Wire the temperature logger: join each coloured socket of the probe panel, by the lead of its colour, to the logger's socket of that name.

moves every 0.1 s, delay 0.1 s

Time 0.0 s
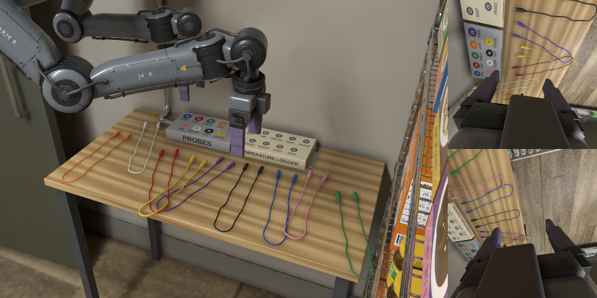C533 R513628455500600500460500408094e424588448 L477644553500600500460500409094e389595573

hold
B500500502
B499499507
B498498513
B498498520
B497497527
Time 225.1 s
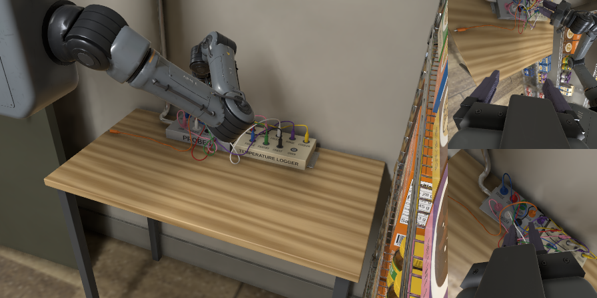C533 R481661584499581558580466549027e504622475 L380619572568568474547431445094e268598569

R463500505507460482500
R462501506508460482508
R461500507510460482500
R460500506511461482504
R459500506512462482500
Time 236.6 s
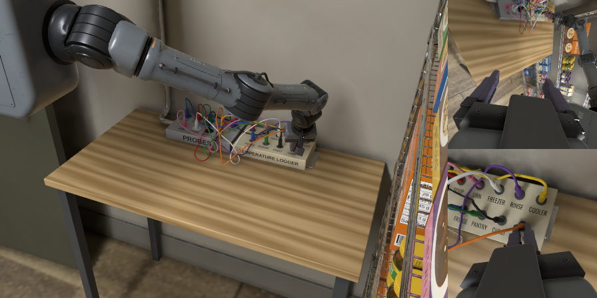C533 R560697558499586550600500502012e513608473 L380619572568568474547431445094e268598569

hold
hold
R500501499499500500514
hold
hold
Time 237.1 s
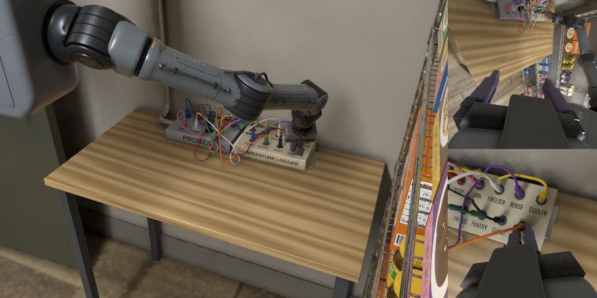C533 R560697558499587550600500502012e513607474 L380619572568568474547431445094e268598569

hold
hold
hold
R500499499
R500490494e504492486
R500478487
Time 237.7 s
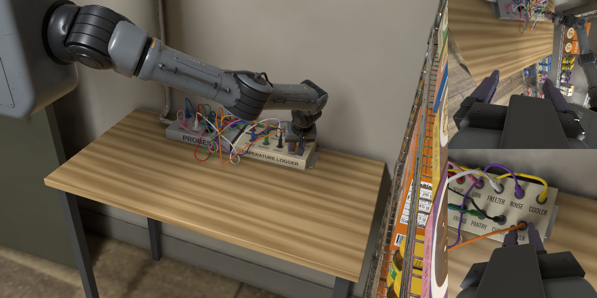C533 R560697557499587549600500502026e514606472 L380619572568568474547431445094e268598569

R501466480
R501459476501499500500
R501455474502495497500
R501454474502489492500
R499460479504478484500
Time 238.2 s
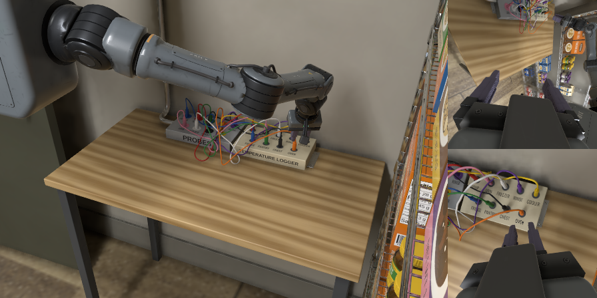C533 R560676545500586551600496507026e519591450 L380619572568568474547431445094e268598569

R495469485505469477500
R486477492505465473500
R479482497505465471508
R474489502504466470500
R471494506503467469518
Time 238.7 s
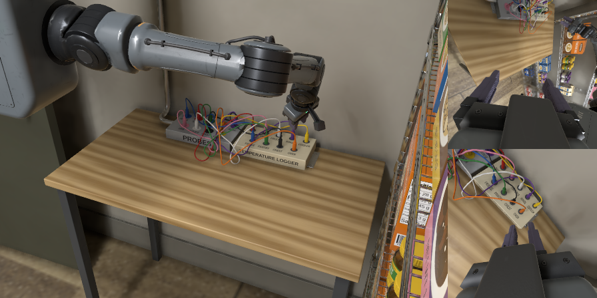C533 R554661539507580560566452557026e518572436 L380619572568568474547431445094e268598569

R469497509502468467500
R469498509501469466526
R468499509500470466500
R467499510499471465509
R466499509498472464500
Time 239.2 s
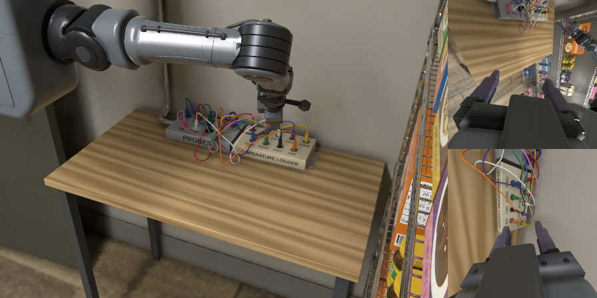C533 R536660544517571568486433573059e517567434 L380619572568568474547431445094e268598569

R465500506496473463508
R466501502495474462500
R467504498494475462500
R471506494494479466500
R477506490494483472500
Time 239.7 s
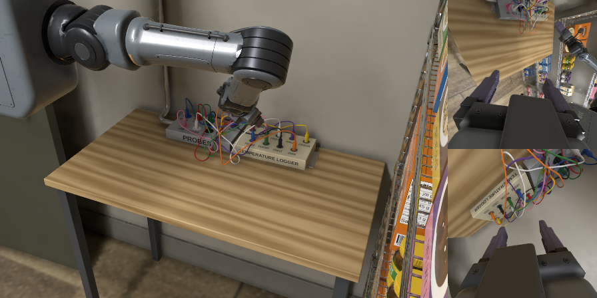C533 R518660545529561574419475552070e517573435 L380619572568568474547431445094e268598569

R485506488496489481500
R490506488498494490500
R495504493499498496500
R498501498
hold
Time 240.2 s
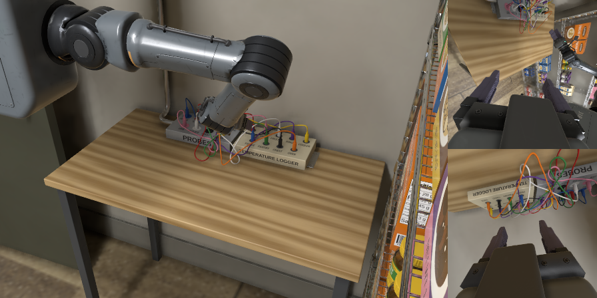C533 R511663540533557575409500541070e517575434 L380619572568568474547431445094e268598569

hold
hold
hold
hold
hold
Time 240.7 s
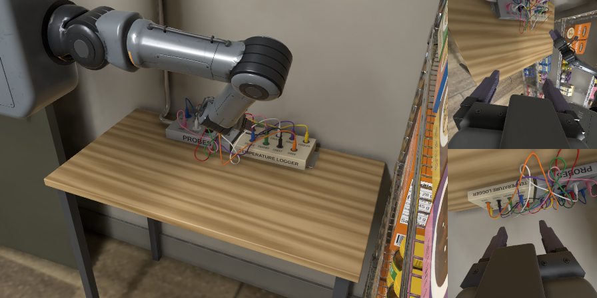C533 R511663540533557575409499541070e517575434 L380619572568568474547431445094e268598569

hold
hold
hold
hold
hold
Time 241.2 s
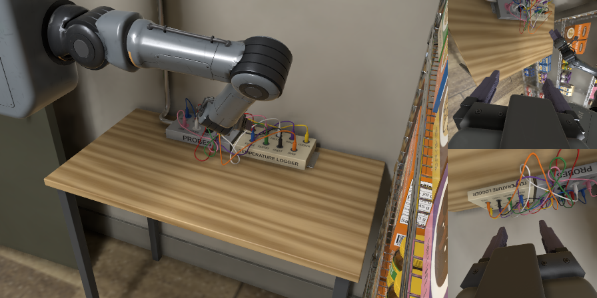C533 R511663540533557575409499541070e517575434 L380619572568568474547431445094e268598569

done
